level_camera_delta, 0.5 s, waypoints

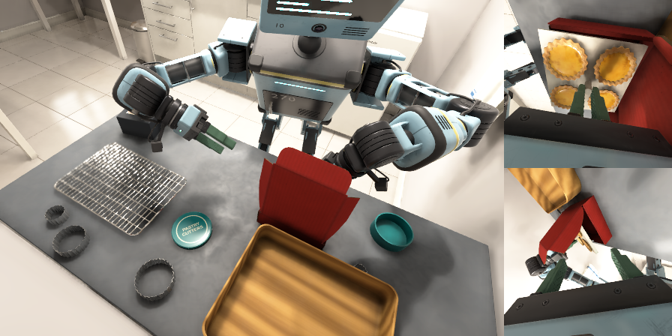R -43 442 459, 83 53 -17, -37 74 56, 82. L 191 510 393, -31 93 20, -58 -2 -81, 13. Base. Camera 628, 4 75 66, 100 -6 0

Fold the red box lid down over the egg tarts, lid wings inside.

R500500500 L493497502486496492487 B500500500
